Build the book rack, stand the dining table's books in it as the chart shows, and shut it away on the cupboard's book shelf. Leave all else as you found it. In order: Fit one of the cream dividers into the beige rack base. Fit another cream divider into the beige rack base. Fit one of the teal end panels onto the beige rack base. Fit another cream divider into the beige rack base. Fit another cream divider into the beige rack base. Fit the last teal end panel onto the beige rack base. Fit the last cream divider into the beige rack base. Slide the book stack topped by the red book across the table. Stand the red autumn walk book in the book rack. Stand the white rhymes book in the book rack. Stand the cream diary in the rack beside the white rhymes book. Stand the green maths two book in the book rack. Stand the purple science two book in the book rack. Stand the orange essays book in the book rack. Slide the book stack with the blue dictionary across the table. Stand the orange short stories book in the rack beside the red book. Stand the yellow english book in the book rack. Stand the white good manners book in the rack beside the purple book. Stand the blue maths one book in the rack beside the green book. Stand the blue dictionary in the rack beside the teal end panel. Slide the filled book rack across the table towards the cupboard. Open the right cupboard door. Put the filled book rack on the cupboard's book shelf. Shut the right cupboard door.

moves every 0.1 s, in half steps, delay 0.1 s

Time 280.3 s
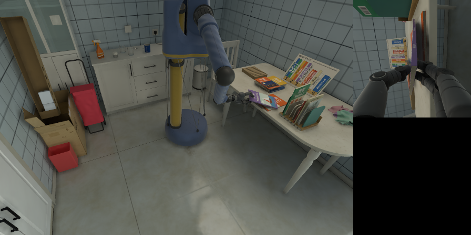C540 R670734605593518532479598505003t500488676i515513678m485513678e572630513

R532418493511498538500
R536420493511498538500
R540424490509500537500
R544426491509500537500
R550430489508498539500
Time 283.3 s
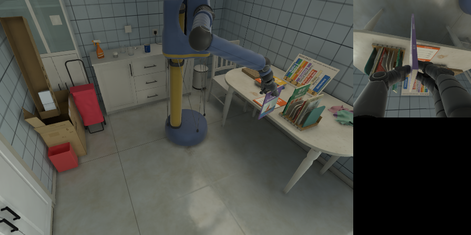C540 R674685543553575539446495584003t500487676i515513678m485513678e528574505

R529500415503514495500
R529498432502510497500
R520494452502508497500
R511492467
R505492482499504497500e507510499
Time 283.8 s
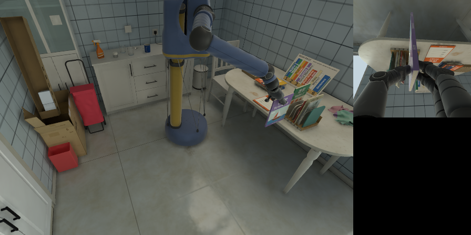C540 R681686522559573535455493589003t500487676i515513678m485513678e529574505

R502494492e503512499
Re504510500
hold
hold
hold
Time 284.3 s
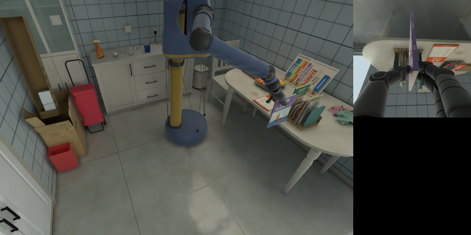C540 R682686519560573534457494590003t500487676i515513678m485513678e529576505

hold
hold
hold
R496494503
hold
